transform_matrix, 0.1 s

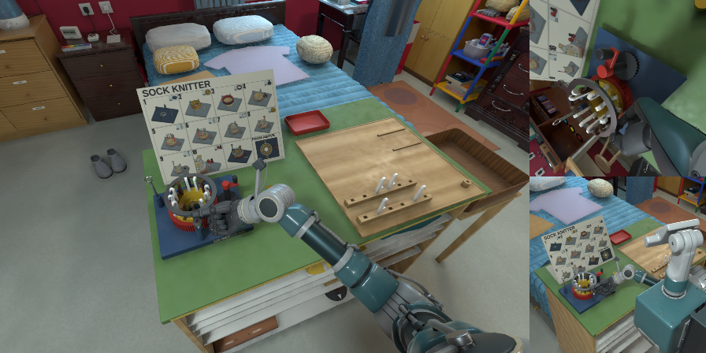R 539 2 98, 25 97 -4, 34 -13 -93, 0, tips 16 39 124, 16 54 125, 6 45 63, -10 43 56, -22 42 51. Base. Head -20 47. Camera 128 -30 649, 64 -23 -73, -34 -94 0
matrix: 0.905 0.343 0.251 0.539 -0.220 -0.128 0.967 0.002 0.364 -0.931 -0.040 0.098; gripper: 0.000; thumb: 0.016 0.039 0.124; index: 0.016 0.054 0.125; middle: 0.006 0.045 0.063; ring: -0.010 0.043 0.056; little: -0.022 0.042 0.051
base: 0.000 0.000 0.000
head: -0.349 0.821

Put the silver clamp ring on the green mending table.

matrix: 0.911 0.329 0.246 0.539 -0.217 -0.125 0.968 0.003 0.350 -0.936 -0.042 0.105; thumb: 0.016 0.059 0.116; index: 0.021 0.031 0.114
